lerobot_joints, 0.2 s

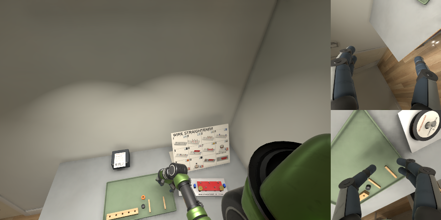R joints 14 -3 87 32 -60 120, 476 -269 885, -2 -2 -100, -82 -58 3, 47, tips 0 -31 145, 12 32 147, -12 35 146. L joints 10 -25 138 0 -105 0, 401 277 1104, 73 13 -67, -66 -12 -74, 126, tips 0 75 145, 12 -74 147, -12 -74 147. Torso joints 821. Base. Camera 106 -44 1838, 67 -39 -63, -51 -86 0
{"right_j1.pos": 13.8, "right_j2.pos": -3.2, "right_j3.pos": 86.8, "right_j4.pos": 32.3, "right_j5.pos": -60.3, "right_j6.pos": 120.4, "right_grip.pos": 37, "right_thumb_x.pos": 0.0, "right_thumb_y.pos": -30.6, "right_thumb_z.pos": 145.5, "right_index_x.pos": 11.5, "right_index_y.pos": 31.7, "right_index_z.pos": 146.6, "right_middle_x.pos": -11.5, "right_middle_y.pos": 35.4, "right_middle_z.pos": 146.4, "left_j1.pos": 10.2, "left_j2.pos": -24.7, "left_j3.pos": 137.8, "left_j4.pos": 0.2, "left_j5.pos": -105.2, "left_j6.pos": -0.3, "left_grip.pos": 100, "left_thumb_x.pos": 0.0, "left_thumb_y.pos": 75.2, "left_thumb_z.pos": 145.4, "left_index_x.pos": 11.5, "left_index_y.pos": -74.1, "left_index_z.pos": 146.5, "left_middle_x.pos": -11.5, "left_middle_y.pos": -74.1, "left_middle_z.pos": 146.5, "t1.pos": 821.3, "forward.pos": 0.0, "left.pos": 0.0, "turn_left.pos": 0.0}

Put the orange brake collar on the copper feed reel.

{"right_j1.pos": 2.1, "right_j2.pos": -2.1, "right_j3.pos": 85.4, "right_j4.pos": 26.8, "right_j5.pos": -52.5, "right_j6.pos": 134.4, "right_grip.pos": 28, "right_thumb_x.pos": 0.0, "right_thumb_y.pos": -26.4, "right_thumb_z.pos": 146.0, "right_index_x.pos": 11.5, "right_index_y.pos": 26.7, "right_index_z.pos": 146.6, "right_middle_x.pos": -11.5, "right_middle_y.pos": 23.4, "right_middle_z.pos": 146.3, "left_j1.pos": 10.3, "left_j2.pos": -24.7, "left_j3.pos": 137.8, "left_j4.pos": 0.2, "left_j5.pos": -105.2, "left_j6.pos": -0.4, "left_grip.pos": 100, "left_thumb_x.pos": 0.0, "left_thumb_y.pos": 75.2, "left_thumb_z.pos": 145.4, "left_index_x.pos": 11.5, "left_index_y.pos": -74.1, "left_index_z.pos": 146.5, "left_middle_x.pos": -11.5, "left_middle_y.pos": -74.1, "left_middle_z.pos": 146.5, "t1.pos": 821.3, "forward.pos": 0.0, "left.pos": 0.1, "turn_left.pos": 0.0}
